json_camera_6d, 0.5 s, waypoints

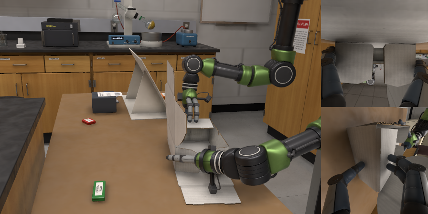R 110 61 1158, -1 83 -55, 13 -54 -83, 50, tips 0 -31 145, 12 38 146, -12 35 146. L 124 158 965, -11 11 99, -99 -6 -10, 126, tips 0 98 131, 12 -88 140, -12 -93 136. Base. Camera 464, 3 -96 -29
{"right": {"position": [0.110, 0.061, 1.158], "rotation": [0.992, 0.079, 0.104, 0.130, -0.545, -0.828], "gripper": 0.050, "thumb": [0.000, -0.031, 0.145], "index": [0.012, 0.038, 0.146], "middle": [-0.012, 0.035, 0.146]}, "left": {"position": [0.124, 0.158, 0.965], "rotation": [-0.053, 0.991, -0.120, -0.993, -0.065, -0.098], "gripper": 0.126, "thumb": [0.000, 0.098, 0.131], "index": [0.012, -0.088, 0.140], "middle": [-0.012, -0.093, 0.136]}, "base": [0.000, 0.000, 0.000]}

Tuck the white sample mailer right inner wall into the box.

{"right": {"position": [0.108, 0.076, 1.157], "rotation": [0.993, 0.061, 0.099, 0.108, -0.165, -0.980], "gripper": 0.037, "thumb": [0.000, -0.026, 0.144], "index": [0.012, 0.030, 0.147], "middle": [-0.012, 0.026, 0.146]}, "left": {"position": [0.125, 0.162, 0.966], "rotation": [-0.055, 0.995, -0.079, -0.993, -0.062, -0.097], "gripper": 0.126, "thumb": [0.000, 0.094, 0.134], "index": [0.012, -0.086, 0.141], "middle": [-0.012, -0.091, 0.137]}, "base": [0.000, 0.000, 0.000]}
